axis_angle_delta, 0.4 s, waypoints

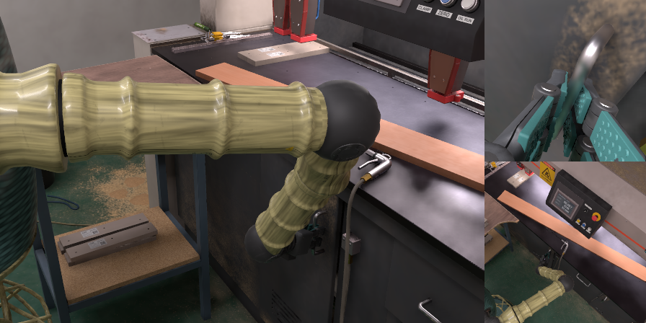R 813 -17 185, 85 32 -42, 35 -94 0, 9. Camera 86 -926 1005, 44 77 -47, 87 -50 0

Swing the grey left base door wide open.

position: -2.8 0.4 0.0; rotation: 0.02 -0.06 -1.00 2.1; gripper: 0.0
